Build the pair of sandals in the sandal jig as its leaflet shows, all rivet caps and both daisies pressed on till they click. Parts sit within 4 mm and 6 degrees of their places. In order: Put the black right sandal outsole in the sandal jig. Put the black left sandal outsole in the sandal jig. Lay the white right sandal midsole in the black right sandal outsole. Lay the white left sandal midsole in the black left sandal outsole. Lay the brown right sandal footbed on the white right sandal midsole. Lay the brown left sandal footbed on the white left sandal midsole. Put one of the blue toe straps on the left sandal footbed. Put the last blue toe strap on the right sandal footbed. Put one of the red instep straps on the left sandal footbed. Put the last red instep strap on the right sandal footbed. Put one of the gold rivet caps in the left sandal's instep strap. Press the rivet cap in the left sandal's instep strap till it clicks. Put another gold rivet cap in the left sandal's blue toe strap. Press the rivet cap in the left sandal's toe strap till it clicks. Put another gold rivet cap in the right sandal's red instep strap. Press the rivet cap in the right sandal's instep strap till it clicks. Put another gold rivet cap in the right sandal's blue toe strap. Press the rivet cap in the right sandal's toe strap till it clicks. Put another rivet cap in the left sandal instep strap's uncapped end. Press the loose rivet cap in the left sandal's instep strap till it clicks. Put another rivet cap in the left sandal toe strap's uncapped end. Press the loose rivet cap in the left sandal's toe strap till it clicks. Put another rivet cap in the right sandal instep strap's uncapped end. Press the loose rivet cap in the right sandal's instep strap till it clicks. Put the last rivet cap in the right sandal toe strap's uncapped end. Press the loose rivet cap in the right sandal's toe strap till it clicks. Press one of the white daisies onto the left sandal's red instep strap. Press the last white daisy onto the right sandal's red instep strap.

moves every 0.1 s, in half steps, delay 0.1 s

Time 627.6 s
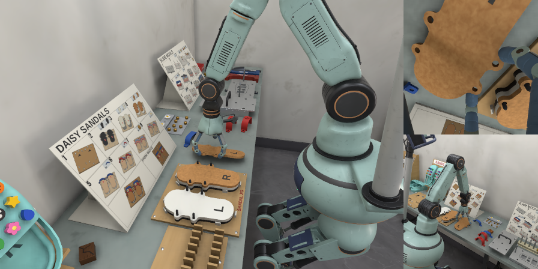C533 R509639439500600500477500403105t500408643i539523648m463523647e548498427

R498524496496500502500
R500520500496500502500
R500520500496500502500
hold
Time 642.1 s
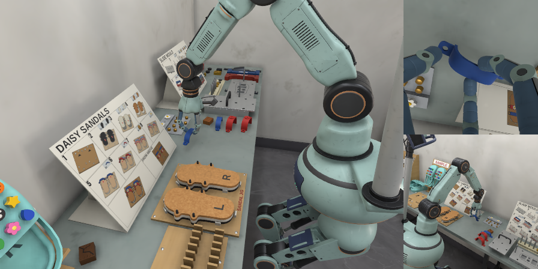C533 R491629461499600500457500410040t500453646i517509647m483509647e544503436

R495488393500492500500
R496490391499492502500
R498490392497494500500
R496488394498494499500
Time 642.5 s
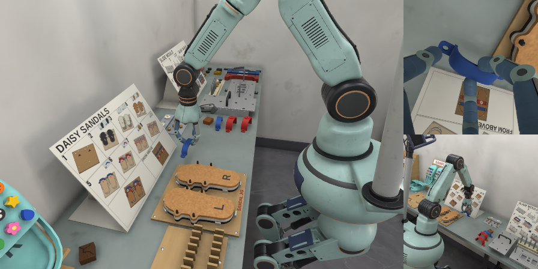C533 R489626437499600500462500407040t500453646i516509647m483509647e546499425

R496488394498492499500
R495488393497492500500
R495490395497494500500
R496490394498492499500
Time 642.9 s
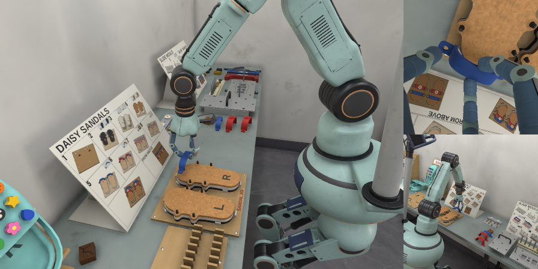C533 R488623414500600500467500406040t500453646i516509647m483509647e547497416

R496492394498492499500
R496496394497492500500
R496500404499494502500
R496514431499496502500
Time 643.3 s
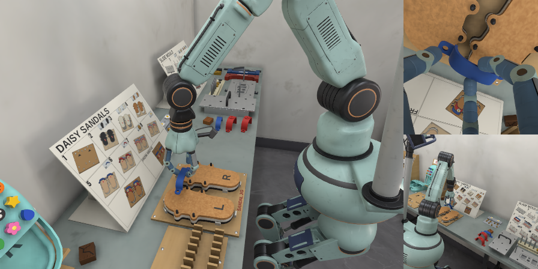C533 R487622390500600500473500404040t500453646i516509647m483509647e546497407

R498524459
R499518483
R501508496498498499500
R500500500
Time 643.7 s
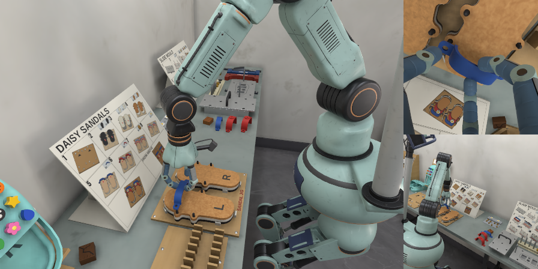C533 R486626382500600500474500403040t500453646i516509647m483509647e544500402

hold
hold
R503508500499502502500
R504514498
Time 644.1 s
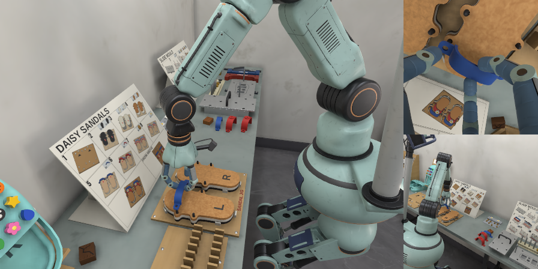C533 R486626382500600499475499403040t500453646i516509647m483509647e543500402

R501516498
R498514499497500500500
R500514500
R500514500500500500500
